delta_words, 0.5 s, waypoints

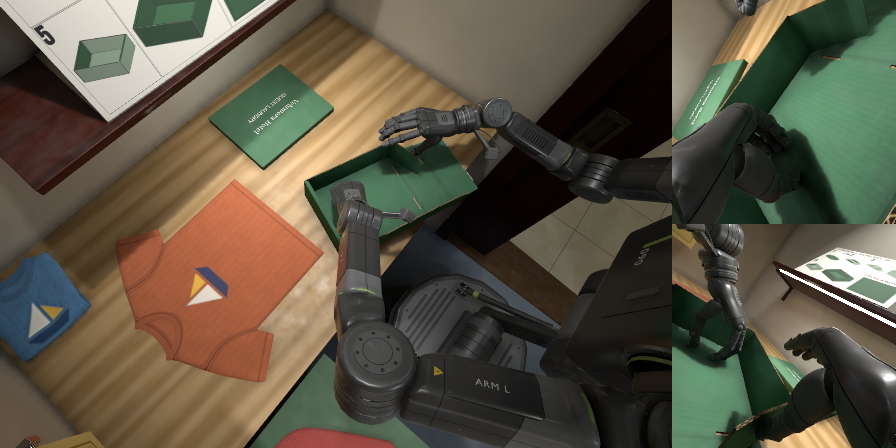R 202 761 492, -66 74 -12, -73 -67 -14, 96, tips 15 -8 123, 21 106 124, 4 106 125, -13 107 121, -28 103 103. L 91 840 359, 0 100 1, 6 1 -100, 29, tips 14 -25 123, 21 -67 124, 4 -70 125, -13 -73 122, -28 -75 110. Base. Camera 857, 6 93 36, 100 -6 0

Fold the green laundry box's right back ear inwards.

R left 8 down 1 near 11 cw 1 tipright 1t502501500i500500500m500500500r500500500l500501499 L right 1 down 14 near 3 tipaway 0 open 6t501503501i500496501m500498501r500500500l501499500
